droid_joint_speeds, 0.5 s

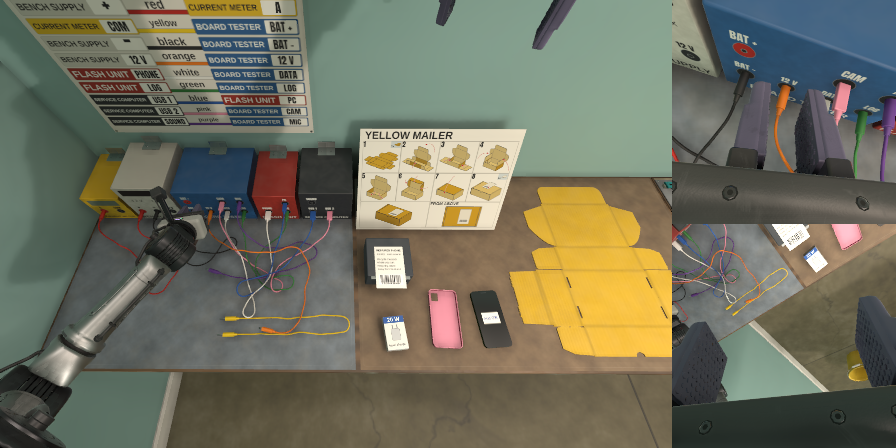R joints 126 -8 -125 38 -39 97 -142, 613 25 643, 0 0 -100, 0 -100 0, 94. L joints -18 39 6 106 -9 -49 -120, 425 541 140, 69 49 -53, 58 -82 0, 22. Torso joints 492. Base. Camera 219 28 823, 43 21 -88, 43 -90 0

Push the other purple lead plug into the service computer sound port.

[0.00, 0.00, 0.00, 0.01, 0.00, 0.00, 0.00, 0.00, 0.13, -0.33, 0.02, 0.30, -0.44, -0.85, 0.19, 0.57, 0.000, 0.000, 0.000, 0.000]
